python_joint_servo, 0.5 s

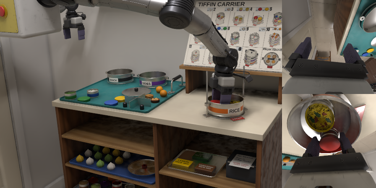R joints 65 66 -105 63 103 -57 32, 438 -602 51, -9 6 -99, -63 -78 1, 59. L joints 53 43 -50 92 64 -103 37, 559 300 239, 0 0 -100, 0 -100 0, 94. Torso joints 491. Base. Camera -860 -1215 532, 76 58 -29, 60 -80 -5
right.servo_j([1.127, 1.148, -1.836, 1.104, 1.792, -0.988, 0.565])
right.gripper.move(0.059)
left.servo_j([0.932, 0.742, -0.867, 1.607, 1.113, -1.801, 0.646])
left.gripper.move(0.094)
torso.move(0.491)
base.move(0.000, 0.000, 0.000)

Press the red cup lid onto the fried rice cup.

right.servo_j([1.128, 1.190, -1.850, 1.199, 1.683, -0.866, 0.670])
right.gripper.move(0.049)
